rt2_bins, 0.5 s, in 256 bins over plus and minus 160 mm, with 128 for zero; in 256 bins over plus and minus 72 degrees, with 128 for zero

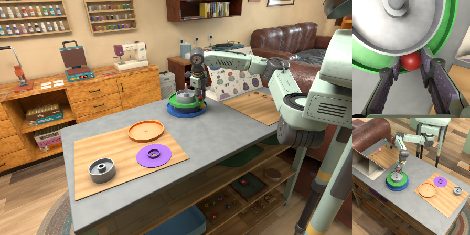R 733 -204 88, 10 -26 -96, -4 -97 25, 32. Base. Camera 203 660 521, 56 -68 -48, -79 -61 -6

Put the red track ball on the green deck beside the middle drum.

0 128 128 128 128 128 128 164 128 128 128
